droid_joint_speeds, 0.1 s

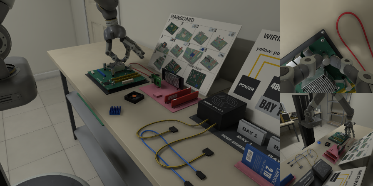R joints -34 35 -10 100 -17 47 53, 598 225 59, 14 -9 -99, 80 -57 17, 11, tips 0 -19 175, 30 114 165, 0 15 177, -30 115 164. Torso joints 699. Camera 143 -760 434, 44 76 -47, 86 -51 -2

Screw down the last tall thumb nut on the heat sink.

[-0.38, 0.27, -0.52, -0.38, 0.25, 0.61, 1.60, 1.00, 0.000, 0.000, 0.000, 0.000, -0.025, 0.012, 0.000, 0.000, 0.000, 0.000, -0.023, 0.012, 0.000]
